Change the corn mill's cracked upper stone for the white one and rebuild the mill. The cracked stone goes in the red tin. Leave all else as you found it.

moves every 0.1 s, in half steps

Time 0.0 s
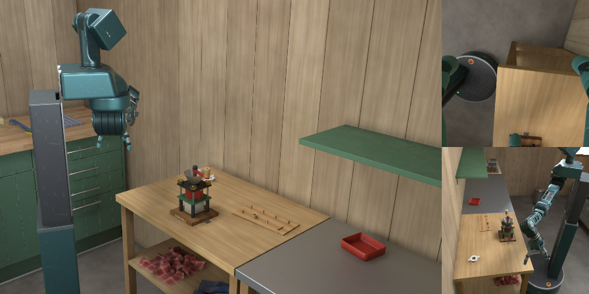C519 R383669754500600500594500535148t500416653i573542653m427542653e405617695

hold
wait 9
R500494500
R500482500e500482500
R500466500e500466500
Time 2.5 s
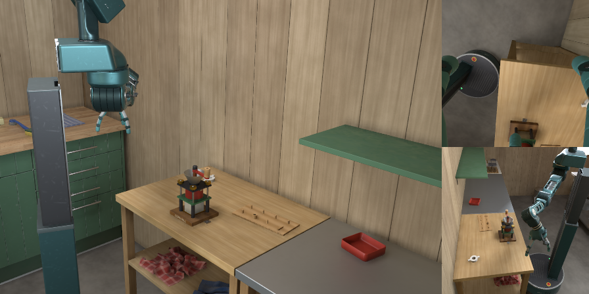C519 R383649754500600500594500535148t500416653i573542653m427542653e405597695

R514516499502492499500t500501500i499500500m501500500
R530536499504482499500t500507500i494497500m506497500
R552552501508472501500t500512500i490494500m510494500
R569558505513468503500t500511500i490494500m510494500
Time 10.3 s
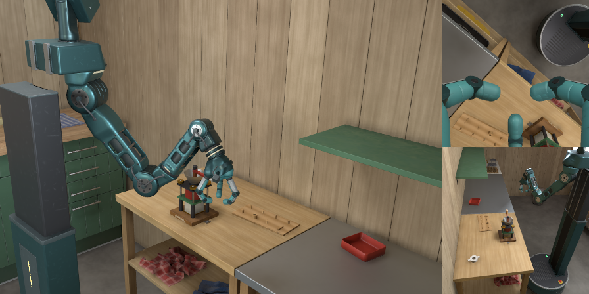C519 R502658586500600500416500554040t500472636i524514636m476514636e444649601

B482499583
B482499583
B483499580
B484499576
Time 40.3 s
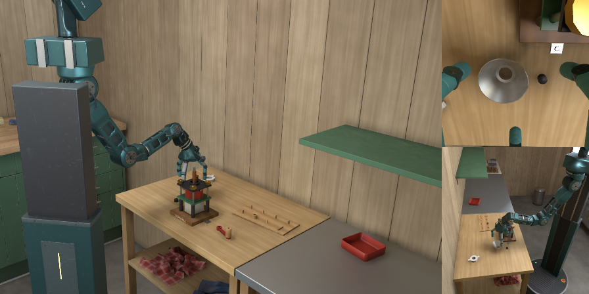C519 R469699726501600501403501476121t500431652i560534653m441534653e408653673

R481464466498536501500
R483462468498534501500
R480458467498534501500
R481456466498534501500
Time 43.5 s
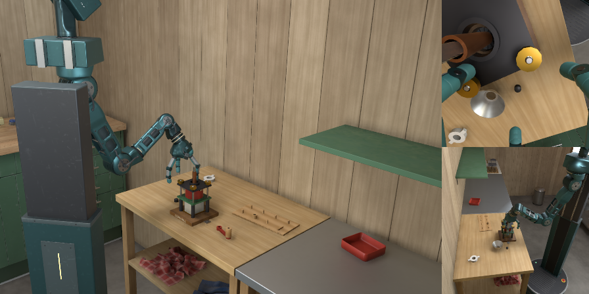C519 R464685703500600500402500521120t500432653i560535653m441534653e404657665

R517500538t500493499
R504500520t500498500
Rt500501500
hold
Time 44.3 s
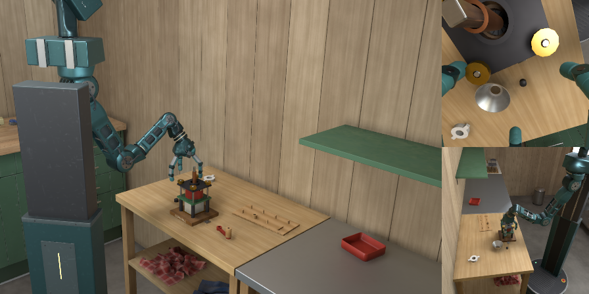C519 R464685708500600500402500520123t500427652i560535653m441534653e406655668

R463500524t500504501
R453500506t500507501
R456500480t500510502
R471500454t500512502
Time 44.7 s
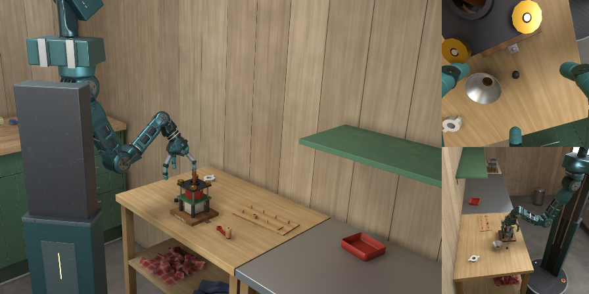C519 R458685711501600501402501517122t500429652i560535653m441534653e402657667

R497502442t500507501
R529502454t500501500
R545500485t500497500
R547502518t500494499
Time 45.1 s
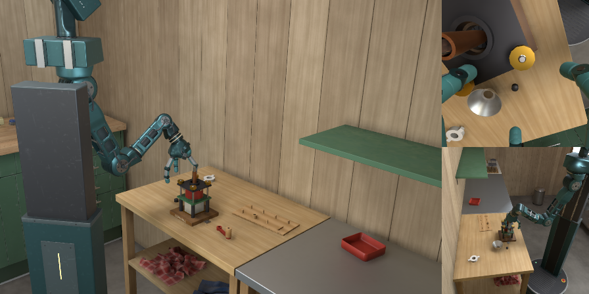C519 R462685702500600500402500520116t500438653i560535653m441534653e402658664

R528502542t500493499
R499500557t500494499
R471500543
R453498519
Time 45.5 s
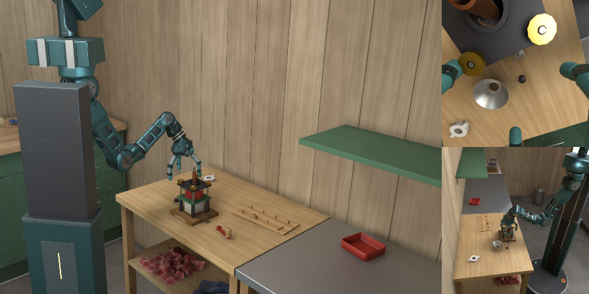C519 R462685711501600500402501520126t500423651i560535653m441534653e405655669

R452498491t500506501
R463498463t500510502
R487500445t500509502
R516502439t500504501
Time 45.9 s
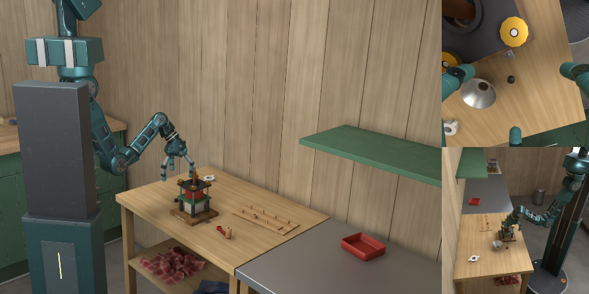C519 R456685707501600500402501517118t500436653i560535653m441534653e400658665

R539500466
R549502502t500494499
R539502533t500492499
R515500554t500491499
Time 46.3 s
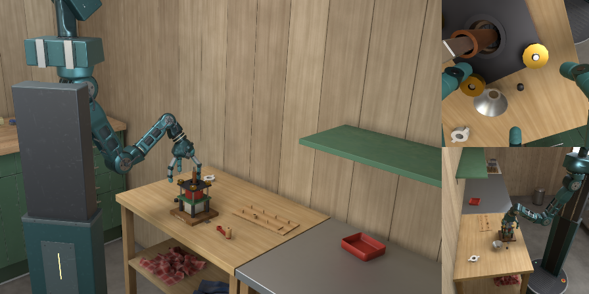C519 R465685705500600500402500521122t500430652i560535653m441534653e405656666

R484500551t500496499
R457498532
R455498512t500504500
R472498498t500509501
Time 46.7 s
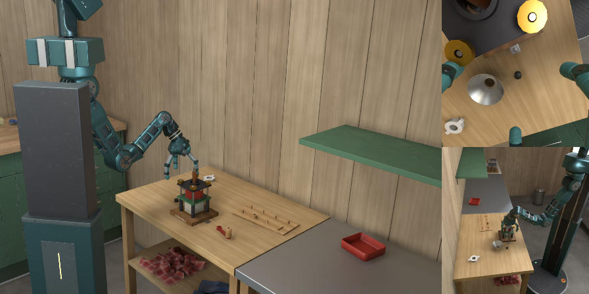C519 R459685712500600500402500519125t500425651i560535653m441534653e403656669

Rt500509502
Rt500507501
Rt500505501
Rt500504501
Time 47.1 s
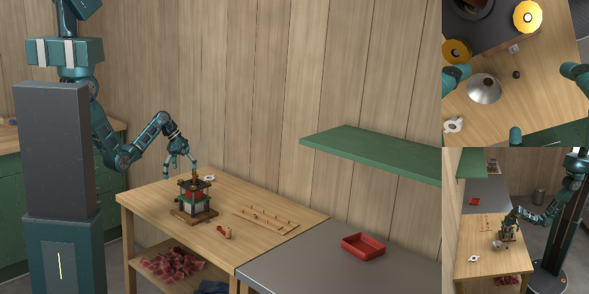C519 R458685711501600501402501519120t500432652i560535653m441534653e403656668

hold
hold
Rt500501500
hold
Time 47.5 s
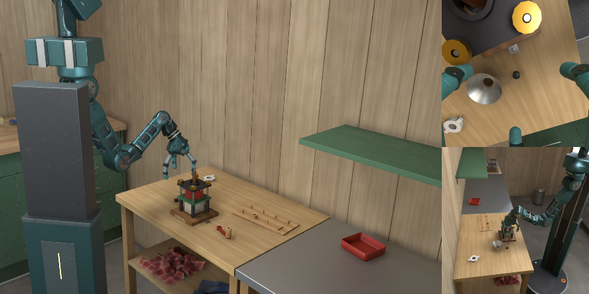C519 R458685711501600501402501519119t500434653i560535653m441534653e403656668

Rt500499500
R498502494
R490502482t500498500
R483502465t500498500
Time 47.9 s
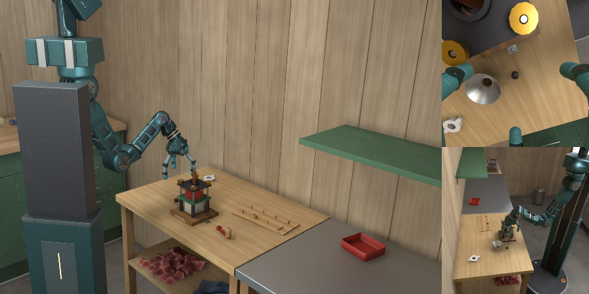C519 R457685710501600501402501518119t500435653i560535653m441534653e402657668

R494502453t500497500
R513500457t500495500
R533500474t500494499
R546502498t500493499
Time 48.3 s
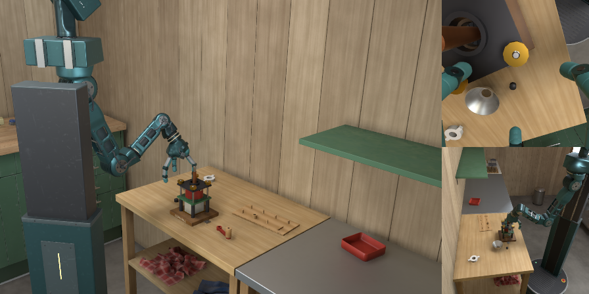C519 R460685702500600500402500520121t500431653i560535653m441534653e401658664

R540502521t500496499
R523500539
R498498541
R478498535t500502500
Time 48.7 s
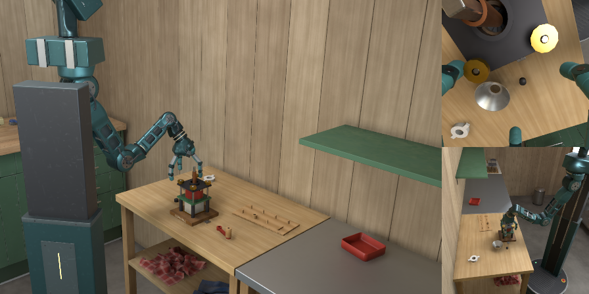C519 R464685709500600500402500520124t500426652i560535653m441534653e406655668

R463498516t500504500
R456500498
R460498487t500505501
R470492484t500503501
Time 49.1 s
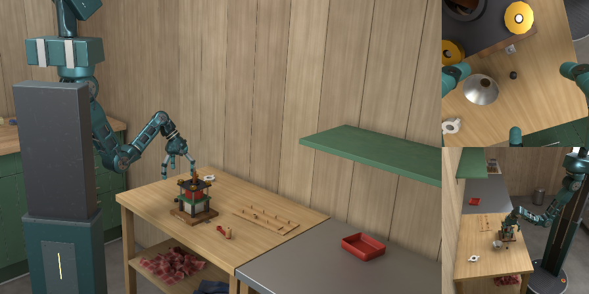C519 R456684710501600500402501519121t500431652i560535653m441534653e402657668

R481484487
R487486488500498500500t500499500
R478496474500488500500t500499500
R465508456500478500500
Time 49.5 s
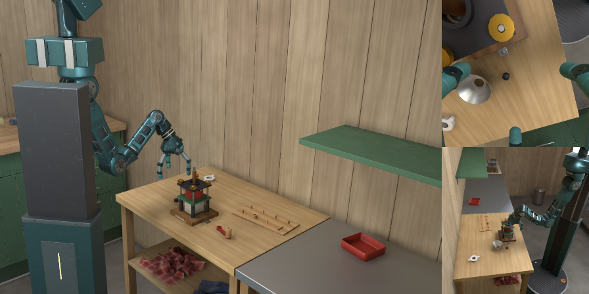C519 R451683706501600501401501514121t500431653i560535653m441534653e399658665

R459508446500476500500
R460502447500478500500
R470506462500484500500
R483514478498492501500
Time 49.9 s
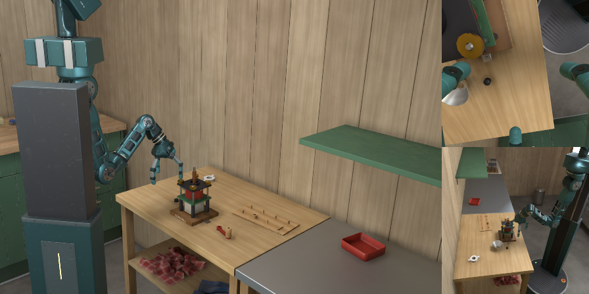C519 R444684696501600501400501500121t500431653i560535653m441534653e391662654

R484514472498496501500
R479506457
R491500447
R513500444
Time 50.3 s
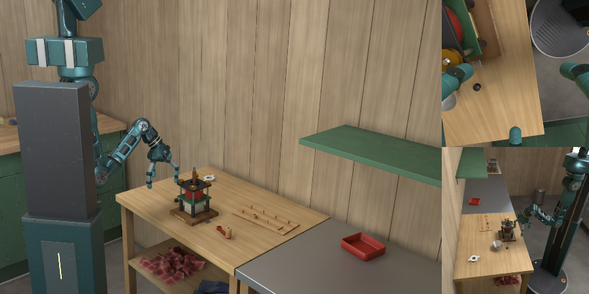C519 R441685688501600500400501498119t500435653i560535653m441534653e386664647

R538498467t500496499
R553500497t500494499
R543500529t500492499
R522500550t500491499
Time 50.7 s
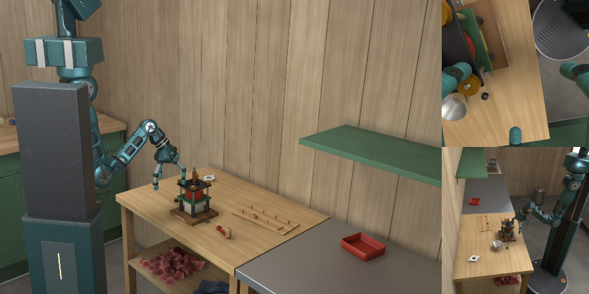C519 R449685687500600500400500500123t500428652i560535653m441534653e389663649

R489500552t500495499
R462500536
R452500502t500503501
R458498473t500507502
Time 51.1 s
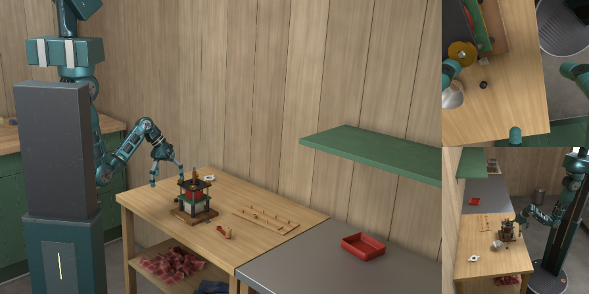C519 R443685694501600501400501497127t500422651i560535653m441534653e389663651

R484500451t500510502
R512502440t500509501
R536504450t500503500
R555500487t500497500
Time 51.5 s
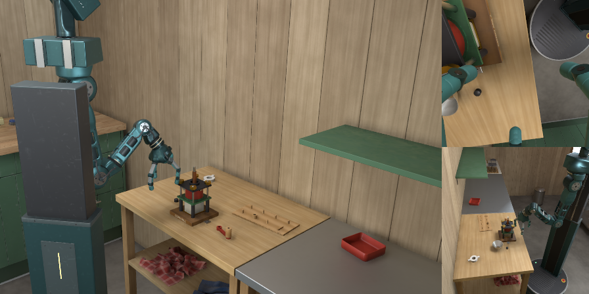C519 R445685685501600500400501498116t500439653i560535653m441534653e386664647

R547500523t500493500
R523502551t500491499
R489502557t500492499
R460500540
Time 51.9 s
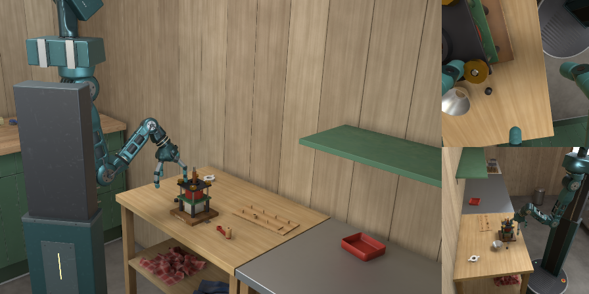C519 R448686693501600500400501500125t500425651i560535653m441534653e391663652

R450498503
R457498471t500506501
R484500451t500508501
R513500439t500507501
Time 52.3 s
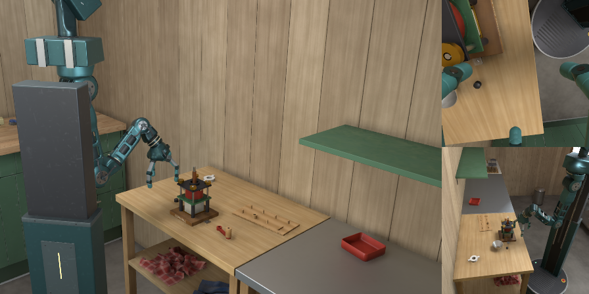C519 R441685689501600500400501496119t500434653i560535653m441534653e386664648

R540502458
R553502494
R543502529t500494499
R520502551t500492499
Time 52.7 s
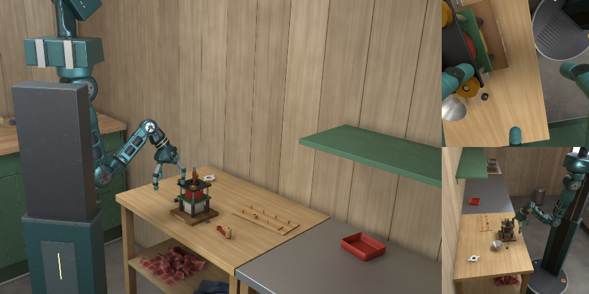C519 R449685687501600500400501500121t500431652i560535653m441534653e389663649

R489500555t500494499
R460500537
R450498503t500504501
R457498471t500508502
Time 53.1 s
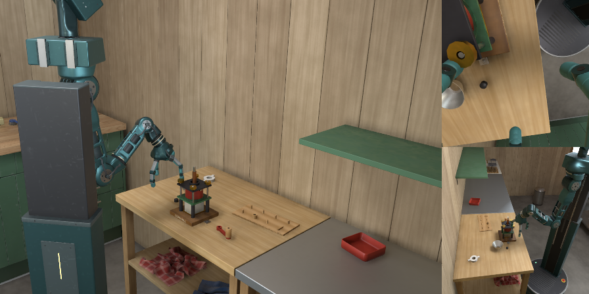C519 R443685694501600501400501497126t500424651i560535653m441534653e389663651

R484498451t500510502
R512500440t500508502
R539502459
R554502493t500497500
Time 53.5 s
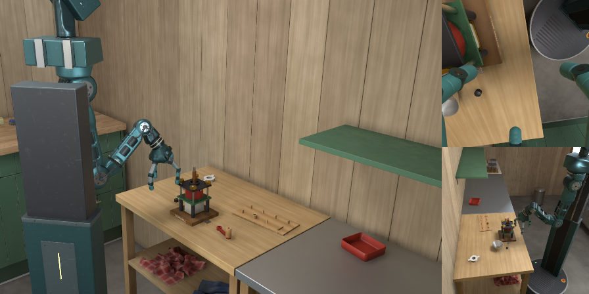C519 R445685685501600500400501498116t500439654i560535653m441534653e386664647

R545502527t500494499
R523502551t500492499
R507500547t500493499
R497500527
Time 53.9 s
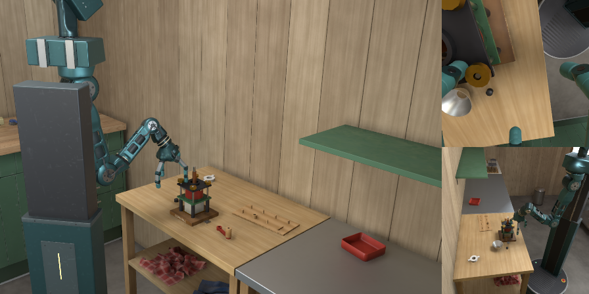C519 R450685691501600500400501500123t500428652i560535653m441534653e391663652

hold
R497498497t500502500
hold
R488498505t500503500
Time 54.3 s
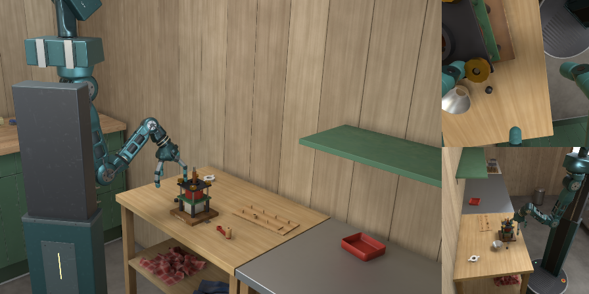C519 R449685692500600500400500499123t500428652i560535653m441534653e391663652

R468498512t500503500
R456498501t500505500
R457498481t500507501
R473500460t500507501
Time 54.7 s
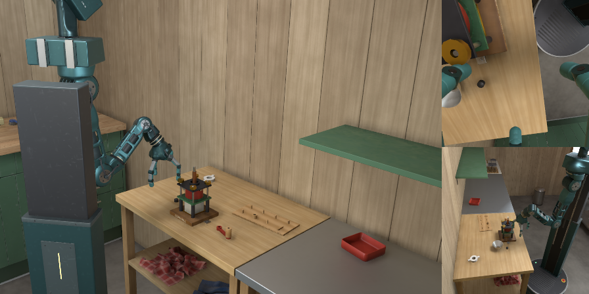C519 R442685693501600501400501497121t500432652i560535653m441534653e388663650

R497500450
R524500461
R541500480
R542502509t500497500
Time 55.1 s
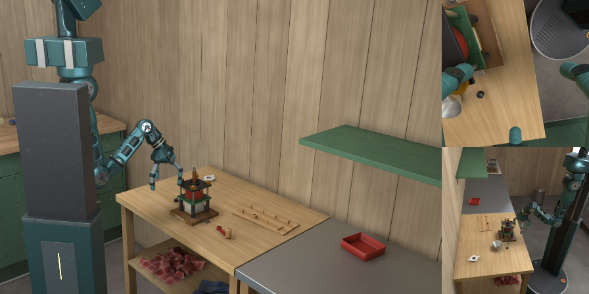C519 R445685685500600501400500499119t500435652i560535653m441534653e387664647

R533500529t500497500
R513500542t500497500
R491500545t500500501
R482496537
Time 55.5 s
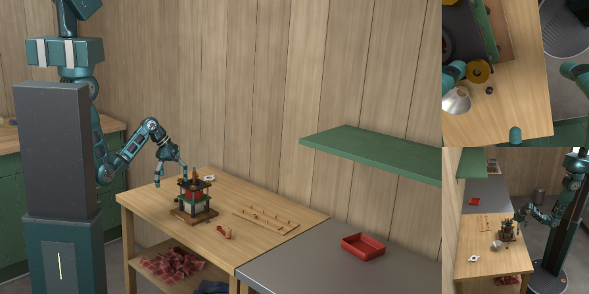C519 R449685693501600500400501499123t500428652i560535653m441534653e391663652

R483490526t500504501
R492482509
R500474497500500503500
R509472474499498508500
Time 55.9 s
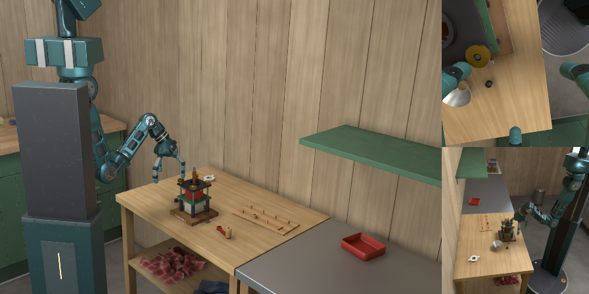C519 R447681694499600500400499499121t500431653i560535653m441534653e393662655

R515474453500494516500
R521482432500492521500
R521492421498492525500
R521500426498494523500
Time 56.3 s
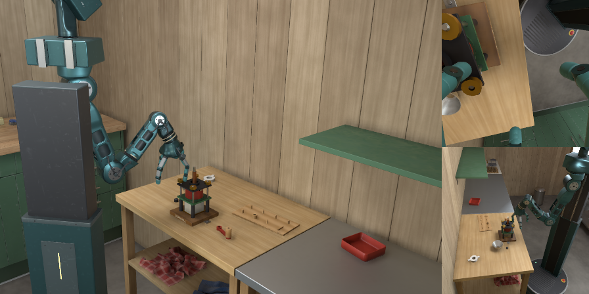C519 R451678679484599499402484494121t500431653i560535653m441534653e399661653

R517508440499496517500
R511516461499498511500
R506522479
R522516483
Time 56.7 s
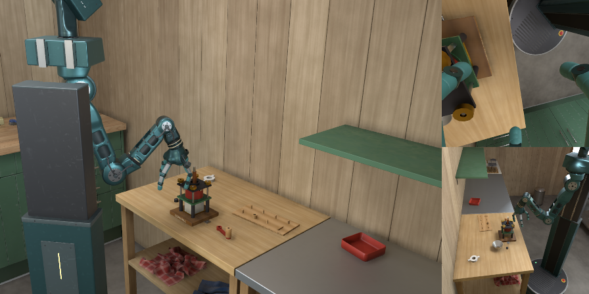C519 R453680672477597499403477492121t500431653i560535653m441534653e402661650

R544506478
R553500491
R551500514t500496499
R531500539t500493499
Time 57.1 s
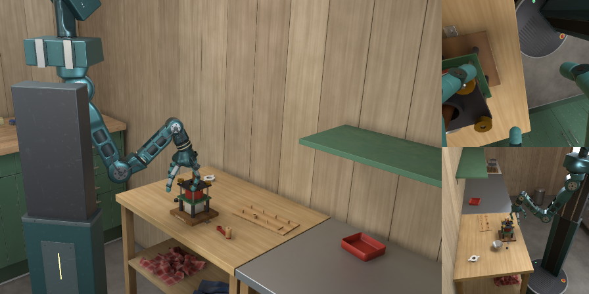C519 R463681670476597498403476494118t500436653i560535653m441534653e408659651

R506500556t500491498
R474500549t500496499
R451500526t500502500
R450500491t500505501
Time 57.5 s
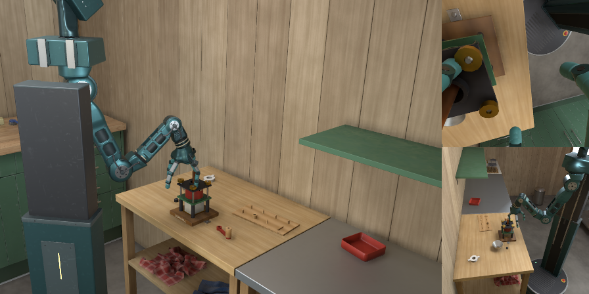C519 R460681678477597499403477493127t500422650i560535653m441534653e407659653

R463500460t500509502
R493500446t500512502
R523500441t500511502
R547502465t500501500
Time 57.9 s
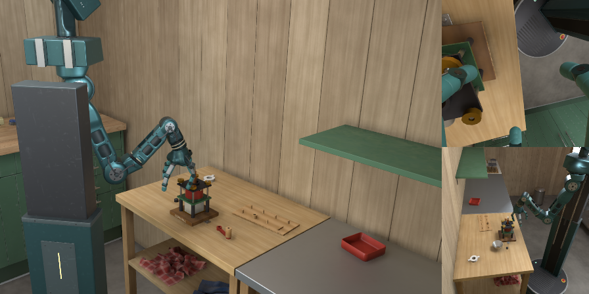C519 R458681670477597499403477490115t500439653i560535653m441534653e404660650

R552502502t500495500
R531502539t500492500
R503502558t500490499
R469502553t500494499
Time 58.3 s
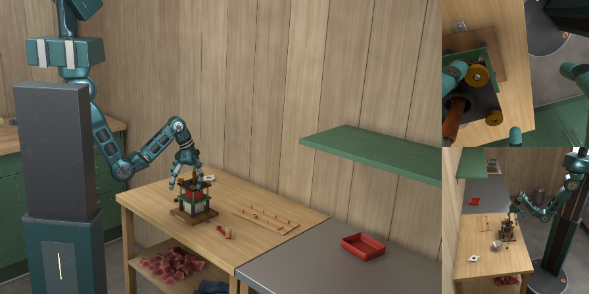C519 R464681676477597499403477493124t500427652i560535653m441534653e409658653

R447500525
R450500488t500504501
R466500458t500508502
R497500444t500509502
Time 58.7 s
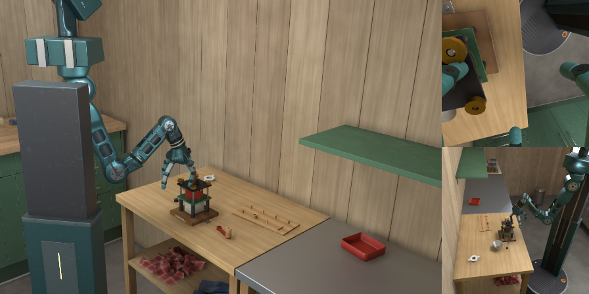C519 R455681675478597499403478489120t500432653i560535653m441534653e404660652

R525502444t500506501
R547502475
R550502509t500494499
R530502540t500492499
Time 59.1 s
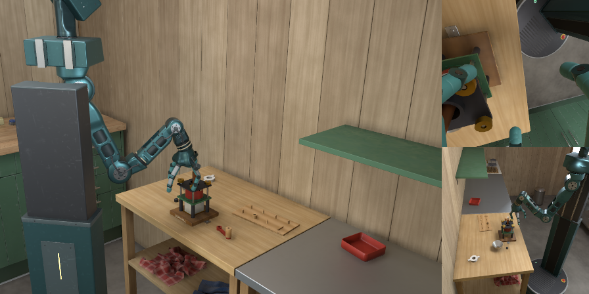C519 R463681670477597499403477493117t500437653i560535653m441534653e408659651

R502500557t500491499
R471500549t500496499
R449500523
R450500488t500505501
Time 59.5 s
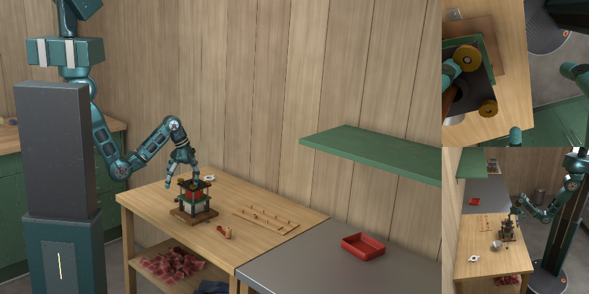C519 R460681678478597499403478493127t500422650i560535653m441534653e406659653

R465500459t500509502
R496500446t500511502
R524500442t500509502
R546500468
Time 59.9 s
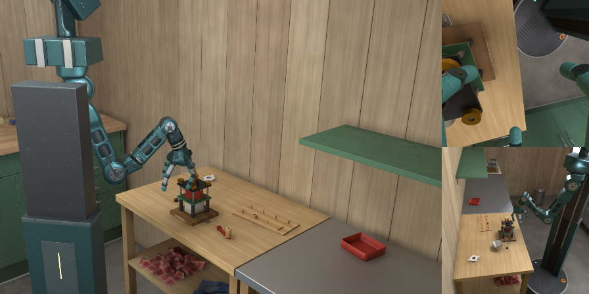C519 R458681670477597499403477490115t500440653i560535653m441534653e404660650

R552502505t500494500
R532502541t500491499
R504502557t500491499
R489502549t500495499
